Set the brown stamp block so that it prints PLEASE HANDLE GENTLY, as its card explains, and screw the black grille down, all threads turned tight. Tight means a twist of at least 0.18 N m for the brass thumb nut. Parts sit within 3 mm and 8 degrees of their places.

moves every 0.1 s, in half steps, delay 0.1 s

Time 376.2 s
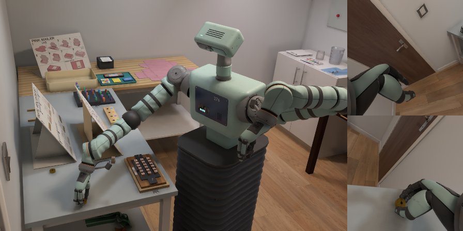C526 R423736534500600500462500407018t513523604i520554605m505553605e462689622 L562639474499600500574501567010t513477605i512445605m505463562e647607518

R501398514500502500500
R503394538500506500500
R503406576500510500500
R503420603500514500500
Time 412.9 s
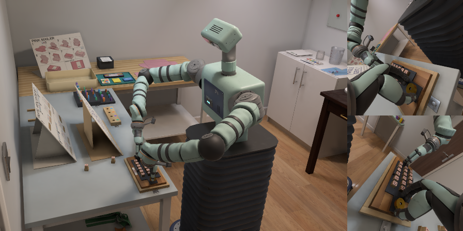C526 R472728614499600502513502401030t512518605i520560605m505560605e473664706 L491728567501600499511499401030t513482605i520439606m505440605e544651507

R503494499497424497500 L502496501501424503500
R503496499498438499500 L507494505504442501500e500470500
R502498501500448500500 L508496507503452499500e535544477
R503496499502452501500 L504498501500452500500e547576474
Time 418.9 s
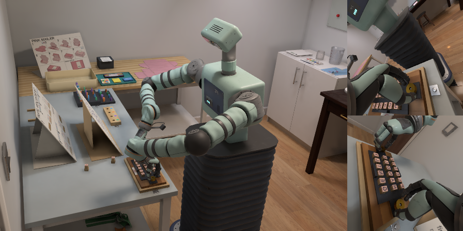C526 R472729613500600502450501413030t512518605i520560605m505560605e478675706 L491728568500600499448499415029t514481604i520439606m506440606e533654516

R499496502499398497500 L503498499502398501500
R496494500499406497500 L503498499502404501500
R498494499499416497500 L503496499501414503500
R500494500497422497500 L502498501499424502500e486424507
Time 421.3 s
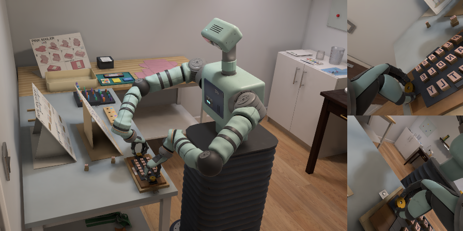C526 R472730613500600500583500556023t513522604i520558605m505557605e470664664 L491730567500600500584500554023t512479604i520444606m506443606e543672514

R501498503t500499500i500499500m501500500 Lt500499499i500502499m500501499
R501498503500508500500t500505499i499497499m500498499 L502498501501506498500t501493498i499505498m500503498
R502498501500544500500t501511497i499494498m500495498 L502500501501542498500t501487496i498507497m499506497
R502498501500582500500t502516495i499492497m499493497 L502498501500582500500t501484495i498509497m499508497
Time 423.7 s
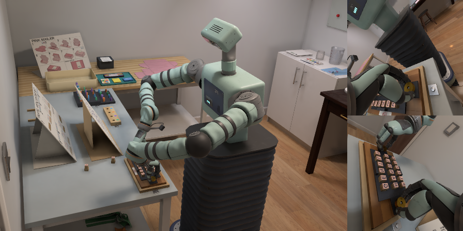C526 R472730614501600500436501423018t512523604i520555605m505553604e478675706 L491730567500600501434501425019t513477604i520446605m506446605e532656517

R503498497501604503500 L501498503498602499500e450498566
R503498497500580504500 L502496501497580501500
R503496497500536504500 L502496501497540501500t498484495i499508498
Rt507516496
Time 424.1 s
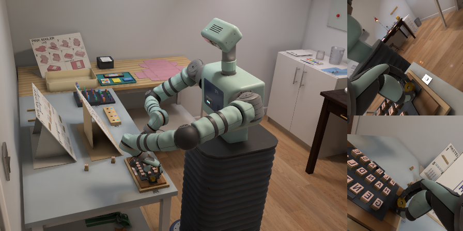C526 R472730614500600499403500477018t511523604i520555605m505554605e484691694 L491730567500600501402500478019t513477604i520446605m506446605e523656529

hold
R501496498503500499500
hold
R501498498502500501500
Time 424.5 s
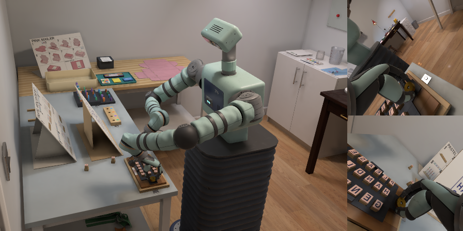C526 R472730614500600499402500478019t512523604i520554605m505554605e485692693 L491730567500600500402500480018t513477604i521446605m506446605e522656530

R501496498t502509498i499497499m500498499 Lt499492498i499504499m500503499
R503494499t499500500i500501500m500500501 L501494503t501500500i500499500m500501500
R503490499t499499500i500501500m500501500 L502490501t500501500m500499500
R503486499t500499500i500502500m500502500 L502484501t500502500i500499500m500498500
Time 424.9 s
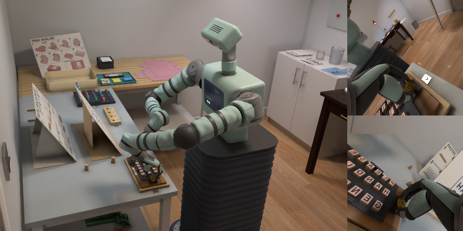C526 R472730613500600499402500479021t512521605i520556605m505555606e485692693 L491730568500600500402501480021t514478604i521444606m506445606e522656530

R503486499502476501500t500499500i500502500m500502499 L502486501497478501500t499502500i500498500m500498500
R502492501503434499500t500498500i500503500m500502500 L503492499498436499500t500503500i500498500m500497500
R502498501503406499500t500497500i500503500m500504500 L503496499500408500500i500496500m500496500
R502498501500398500500t501498500i500503500 L503498499500398500500t500502500i499497500e547500441
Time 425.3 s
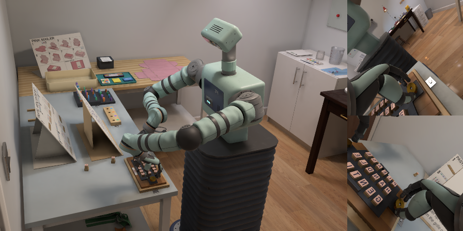C526 R472728613500600501414500449026t512520605i520558605m505557605e482687697 L491728568500600499413500451026t513481604i521442606m506442606e524655526

R502496501498396499500 L503498499500396500500
R501496503499396497500 L503498499501396503500
R501496503501396498500m500501500 L503498499501398503500e561486445
R499496502501396498500 L503498497502398501500
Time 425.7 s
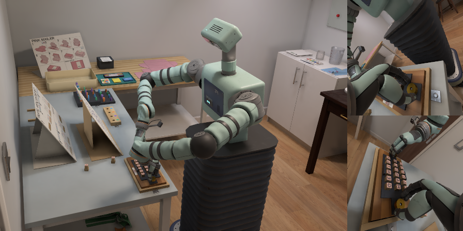C526 R473729613500600502475501403029t513518605i520560605m505560605e477671707 L491728568500600499473499404030t513482604i520440606m506440606e536654513

R496494500499404497500 L503498499502402501500
R496494499498416499500 L503498499499414502500
R500496500498422499500 L502498501499422502500e490426504
R502496501499434497500 L504496501502434501500e479432515
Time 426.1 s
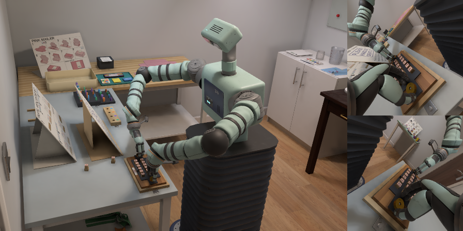C526 R472728613498600501543502410030t513518605i520561605m505561605e472661702 L491729567501600498542498409030t513482604i520440606m506440606e544646506

R502496501499446497500 L507494505502450501500
R502496501500452500500 L506496507502456501500e541558473
R503496499502454501500 L502498501502454501500
R503496497502446501500 L501498496499444502500
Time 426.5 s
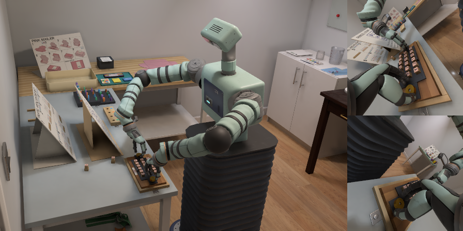C526 R472728614499600500576500435030t513518605i520561605m505561605e470664695 L491728568501600500573499432030t513482604i520440606m506440606e546643505

R502498501502426501500 L503498499497422501500
R501498503502408501500 L500496500499404502500
R500496500502400501500 L497496501499398502500
R502498501502398501500 L499498502497396501500e465564540
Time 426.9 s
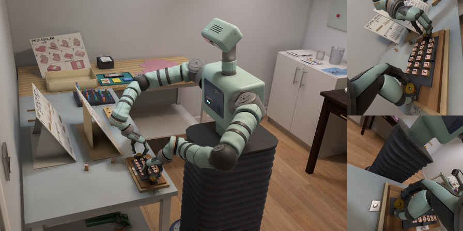C526 R472728613500600499599500489030t513518605i520561605m505561605e469664682 L491728567501600501599499487030t513482604i520440606m506440606e553659503

R502498501502398501500 L502498501497396501500
R502498501502414501500 L503496503497414503500
R502498501502454501500 L504496506496454500500
R502496501501486503500 L503498503
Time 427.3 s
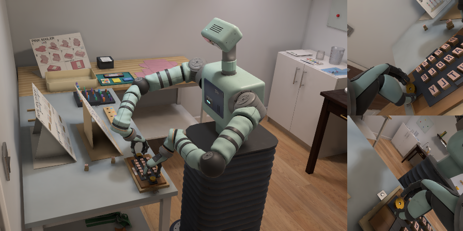C526 R472728613501600499584500554030t513518605i520561605m505561605e470663666 L491728567500600501586500552030t513482604i520440606m506440606e546672512

L501498503498498499500
hold
hold
R501506503t500505500i500496500m500495500 L504506501t500495500i500506499m499506499
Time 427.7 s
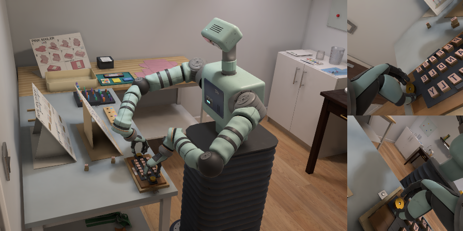C526 R472728613500600500583500556030t513518605i520561605m505561605e470663664 L491728567500600500584500554030t513482604i520440606m506440606e544673514

R503512503 L504512501
Rt500505500i500495500m500495500 L502508501t500495500i500506500m500506500
R502500501t500505500i500495500m500495500 L502502501t500496500i500502500m500499500
Rt500499500i500495500m500497500 Lt500498500i499500500m500501500
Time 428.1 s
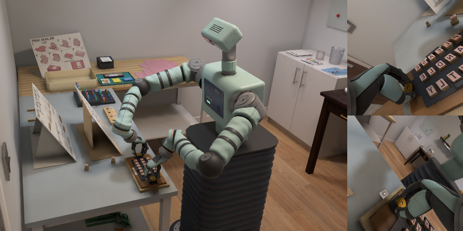C526 R472730613500600500583500556022t513522605i520556605m505556605e470664664 L491730567500600500584500554021t513478604i520445605m506444606e545674514

R501498503500508500500t500505499i499498500m500497499 L504500501500508500500t500492498i499503499m500504498
R499500502500544500500t501512496i499496498m500495497 L502500501500542500500t501486496i499507498m500508497e515470474
R500500500500582500500t502518495i499494498m500493497 L502500501501580498500t501486496m499509497
R502498501500598500500t502516495i499493498 L502498501501600498500t500485495i499508497m499509497
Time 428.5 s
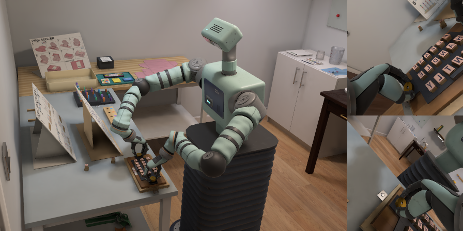C526 R472730613499600500594500535019t512524604i520555605m505555605e470665667 L491730567501600500594500534019t514476604i520445605m506444605e546672512

R502498501500602500500t502516495i499492498m499492497e496506580 L502498501502604501500i499508498e531434461
R501498503498602499500 L502498501502604501500
R501498503498598499500 L502498501503600499500
R502498501498572499500 L500496500502574501500
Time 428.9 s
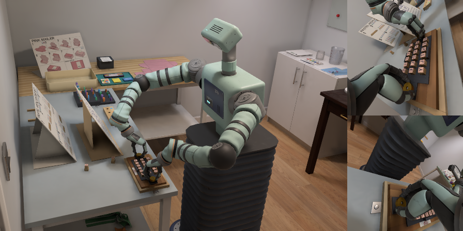C526 R472730613500600501592501460018t512524604i520555605m505554605e469666684 L492731568501600499591499458018t514476604i520446605m504445605e552658504

R502496501498546499500 L500496500502546501500
R502498501498534499500 L500496500503534499500
R502498501499530502500 L502496501503530499500e458442524
R502496501499530502500 L502498505500532500500
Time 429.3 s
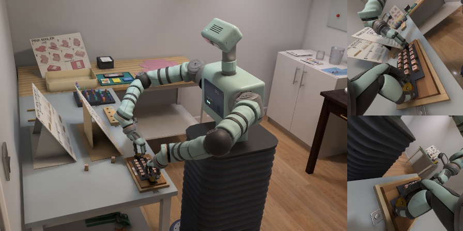C526 R472730613500600501572500430018t513524604i520555605m505554605e471666694 L492730567501600500570500429018t514476604i520447605m504445605e547645505

R502498501498532499500 L498498499497530501500e456450534
R502498501498540499500 L496498499497536501500e500522500
R502498501500556500500 L500498500498556499500
R502498501502570501500 L502496501503574499500t496484495m501505498
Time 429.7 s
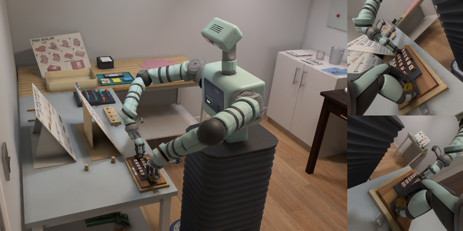C526 R472730614500600500549500413018t512524604i520555605m505555605e472665699 L491730567500600498548498412018t516477604i520447605m505446604e541638508

R502498501502580501500 L502496501503584499500
R504498501500590500500e520530530 L501498503503592499500
R504498501497598501500 L499498504503598499500
R502498501497602501500 L500496504500602500500e439518555
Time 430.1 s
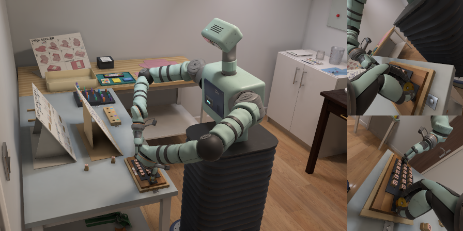C526 R472730614500600502487502401018t512524604i520555605m505554605e474665706 L491730567500600500485500401018t514476604i520446605m506445605e541653509

R500498500499604502500 L500496504500604500500
R500498500499604502500 L500496504500604500500
R501498498500604504500 L500496504500602500500e443502567
R503498499501602503500 L501496503498602499500
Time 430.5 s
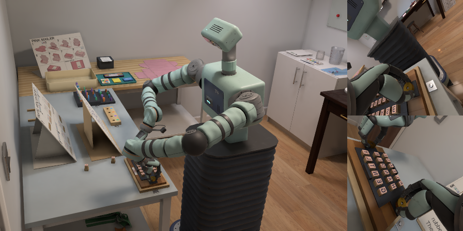C526 R472730614501600500421501439018t512523604i520554605m505554605e481681704 L491730567500600501420500440018t514476604i521447605m506445605e529656521

R503496499501574503500 L501496503498576499500
R503496499503534503500t505517495 L500496504498536499500
hold
L503496503
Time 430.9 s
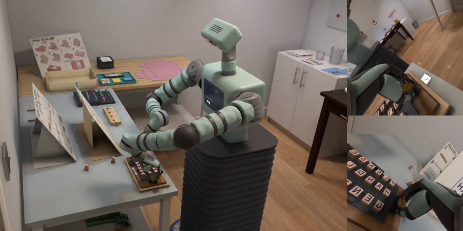C526 R472730614500600500402500479018t512523604i520554605m505554605e486694693 L491730567500600500402500480018t514476604i521446605m506444605e522656530

Rt504516496m500493498 Lt498486496i498506498m499508498
Rt502508498i499497499m500497499 Lt499493498i499503499m500504499
R503494499t499500500i500501500m500501500 L503494503t500501500i501500500m501500500
R503490499t500499500 L503488503i500499500m501499500
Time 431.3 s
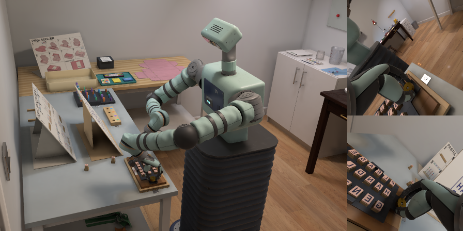C526 R472730614499600500402499479019t512523604i520554605m505555605e487694693 L491730567500600500402500480019t514477604i520446605m505444605e522656530

R502486501t500499500i500502500m500501500 L501484503t500501500i500498500m500498500
R502486501501472498500t501499500i500502500m500502500 L502486501500472500500t499501500i500498500m500497500
R502492501501432498500t501497500i500504500m500504500 L503492499500430500500t499503500i500497500m500496500
R502496501500406500500i500504500 L502496501500406500500i500496500m500498500e538498448
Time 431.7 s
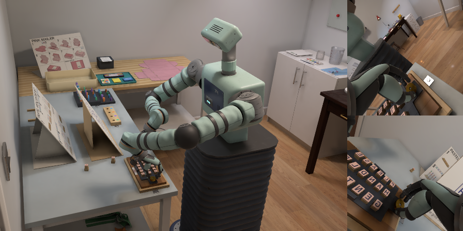C526 R472728613500600500407500464023t512521605i520557605m505557605e485692694 L491728568500600500406500465024t514479604i521443605m506441605e523655529

R502498501500396500500m501503500 L503498499500400500500i499497500m499499500
R501498503501394498500 L503498499499398502500
R501496503501396498500i500501500 L503496499501396503500e561492440
R502496501499396497500 L503496499502396501500t499501500
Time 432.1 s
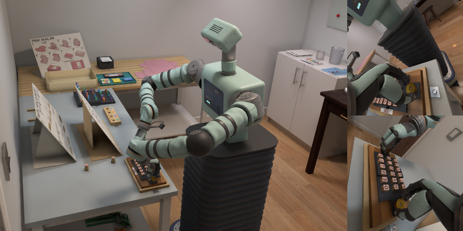C526 R473729614500600502459502409029t512518605i520560605m505560605e479676707 L491728568500600498457499410029t513481604i520440605m505440605e533654516

R499496502499398497500 L503498499502398501500
R496494500498406499500 L503498499501404503500e539464468
R496494499498416499500 L503498499501414503500
R500496500499422497500 L502498501499422502500
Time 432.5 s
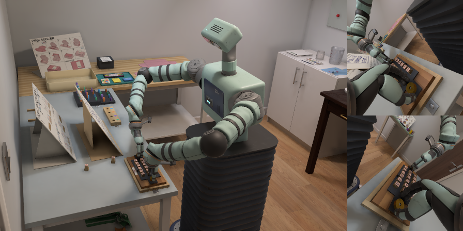C526 R472728613499600501530502405030t512518605i520561605m506560605e473663705 L491728567501600498529498404029t513482604i520440605m505440605e544648507

R502496501499436497500 L503496503502438501500e475428518
R502496501499450497500 L506494507504454500500
R502496501501456498500 L507496505502460501500
R503496499502458501500 L504496500499458502500
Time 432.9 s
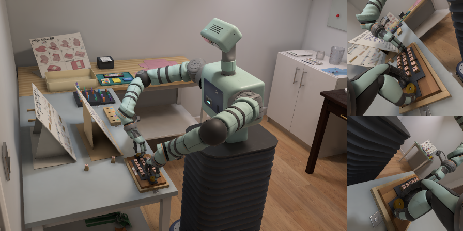C526 R472728614500600500569500428030t512518605i520561605m506561605e471665697 L491728568501600500567499426029t512482604i520440605m505440605e543637507

R503496497502456501500 L503498499499452502500
R503498499500434500500 L502500501498432499500
R501498503500410500500 L500498500500410500500e513572505
R499496502502400501500 L498496499499398504500
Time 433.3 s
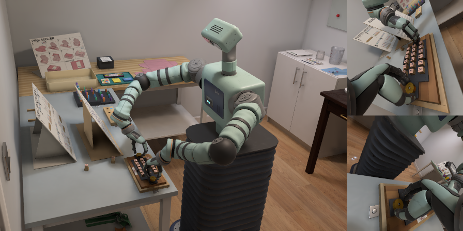C526 R472728613500600500594500465030t512518605i520561605m506561605e470666688 L492728567502600500593498463029t512482604i520440605m505440605e551652503

R502498501502398501500 L499496502499396504500
R502498501502398501500 L503498503499396502500e455562547
R502496501501406503500 L503498503497406501500
R502496501501442503500 L503498503496442500500
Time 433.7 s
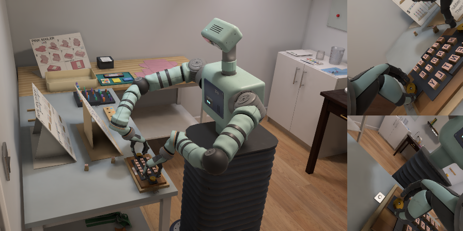C526 R472728613501600500591500541030t512518605i520561605m506561605e470664670 L491728567500600501592499539029t512482604i520440605m505440605e547667509

R502498501502480501500
hold
L501498503
Rt500503500i500498500m500497500 Lt500498500i500503500m500503500
